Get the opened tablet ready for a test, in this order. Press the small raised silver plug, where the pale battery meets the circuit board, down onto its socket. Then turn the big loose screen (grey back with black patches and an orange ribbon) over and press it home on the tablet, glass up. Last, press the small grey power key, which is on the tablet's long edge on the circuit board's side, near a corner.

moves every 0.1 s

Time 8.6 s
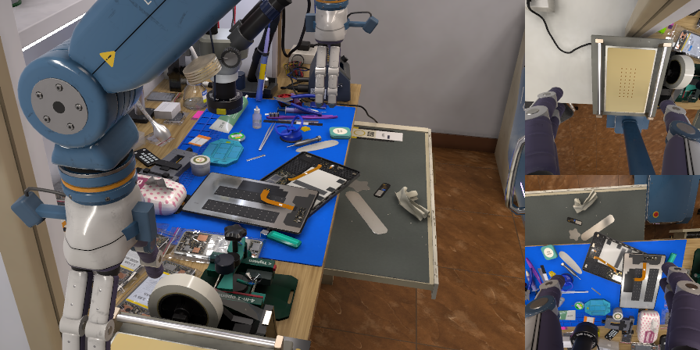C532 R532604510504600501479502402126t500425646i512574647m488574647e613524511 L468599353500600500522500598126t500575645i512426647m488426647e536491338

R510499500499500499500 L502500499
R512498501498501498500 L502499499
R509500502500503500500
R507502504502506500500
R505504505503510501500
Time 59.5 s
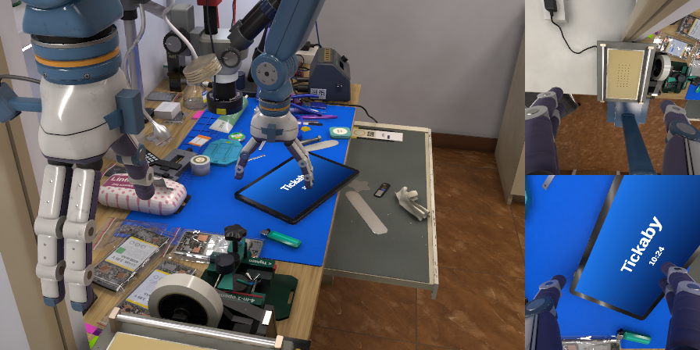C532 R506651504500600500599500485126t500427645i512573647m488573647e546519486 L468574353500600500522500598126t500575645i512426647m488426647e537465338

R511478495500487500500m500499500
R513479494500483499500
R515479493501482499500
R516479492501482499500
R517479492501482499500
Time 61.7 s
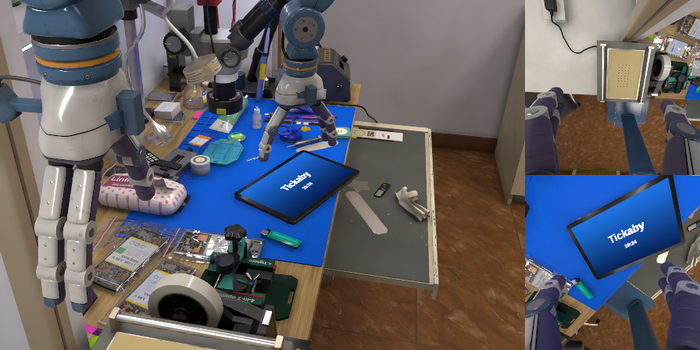C532 R517629495500600500587500549126t500426645i512573647m488572647e559498492 L468574353500600500522500598126t500575645i512426647m488426647e537465338

done
